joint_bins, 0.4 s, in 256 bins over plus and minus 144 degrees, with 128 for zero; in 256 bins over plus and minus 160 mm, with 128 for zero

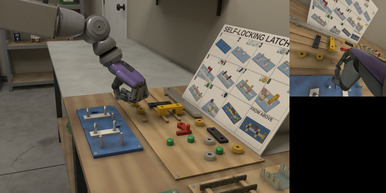R joints -67 77 112 -18 -51 41, 340 602 57, -11 -3 -99, 82 57 -11, 0, tips 18 34 103, 19 62 105, 7 33 78, -8 30 71, -17 31 63. Torso joints 705. Base. Camera 907 59 376, -64 68 -35, 72 69 3

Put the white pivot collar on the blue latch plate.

130 125 86 137 139 115 1 128 128 128 128 128 128 128 128 127 128 128 127 129 128 126 128 128 128 128
